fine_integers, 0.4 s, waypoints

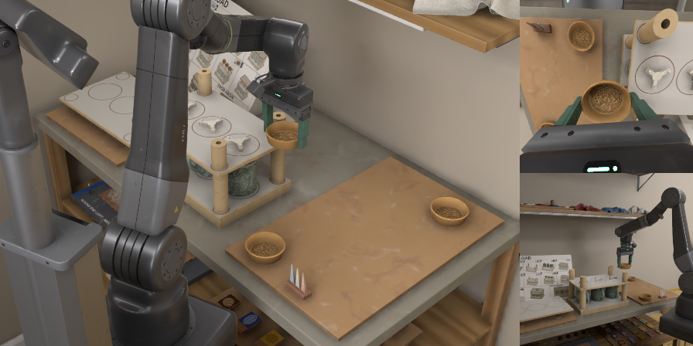R 515 -49 219, 0 0 -100, 24 97 0, 84. Base. Camera -771 -671 1142, 72 38 -58, 47 -88 1
51452,-4850,21916,3766,31186,-31,8437,0,0,0

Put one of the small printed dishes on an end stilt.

54694,8198,27148,2934,31266,32,7460,5,12,0
